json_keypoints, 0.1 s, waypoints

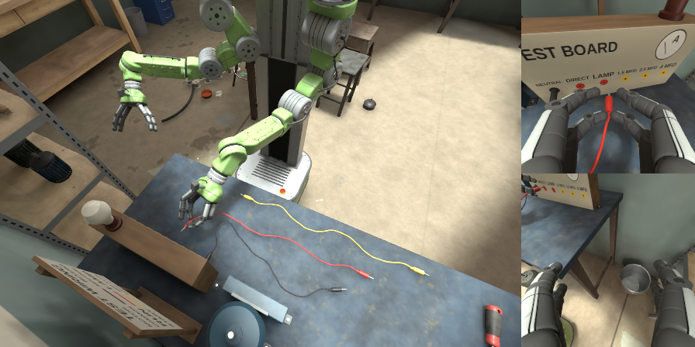R 470 -415 900, 71 33 -62, 42 -91 0, 126, tips 18 -74 147, 18 74 147, -18 74 147, -18 -74 147. L 698 22 898, 82 -21 -52, -25 -97 0, 22, tips 18 19 146, 18 -19 146, -18 -7 143, -18 11 143. Base. Camera 844 367 1594, -48 -27 -84, -44 90 -3
{"right": {"points": [384.4, -455.4, 974.4, 438.7, -349.1, 900.3, 500.6, -481.4, 899.8], "thumb": [18.4, -73.9, 146.6], "index": [18.4, 73.7, 146.7], "middle": [-18.4, 73.7, 146.7], "ring": [-18.4, -73.7, 146.7]}, "left": {"points": [599.3, 47.6, 961.1, 693.0, 1.4, 898.4, 703.6, 42.3, 898.3], "thumb": [18.4, 19.0, 146.4], "index": [18.4, -19.2, 146.3], "middle": [-18.4, -7.3, 142.8], "ring": [-18.4, 10.8, 143.3]}, "base": [0.0, 0.0, 0.000]}

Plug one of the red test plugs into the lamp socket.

{"right": {"points": [384.0, -454.9, 974.8, 438.3, -348.6, 900.7, 500.2, -480.9, 900.3], "thumb": [18.4, -73.8, 146.7], "index": [18.4, 73.6, 146.7], "middle": [-18.4, 73.6, 146.7], "ring": [-18.4, -73.6, 146.7]}, "left": {"points": [604.0, 30.1, 955.9, 704.0, -0.4, 893.4, 708.0, 41.4, 893.5], "thumb": [18.4, 18.5, 147.1], "index": [18.4, -19.4, 146.4], "middle": [-18.4, 9.6, 132.9], "ring": [-18.4, -7.9, 133.5]}, "base": [0.2, -0.1, 0.000]}
